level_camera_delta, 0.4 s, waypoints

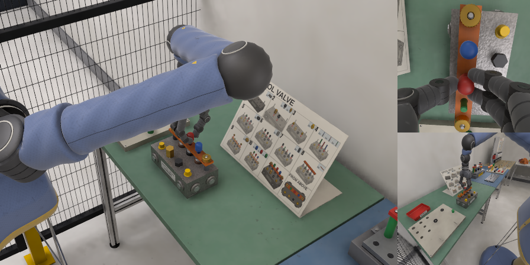R -26 1044 1277, 0 100 1, -83 0 -56, 11, tips 0 -18 176, 15 15 178, -15 16 178. Base. Camera 1174, 0 63 78, 100 0 0

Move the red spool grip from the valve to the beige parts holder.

R500474500500500500489t500522490i500484493m500482493 B500500500
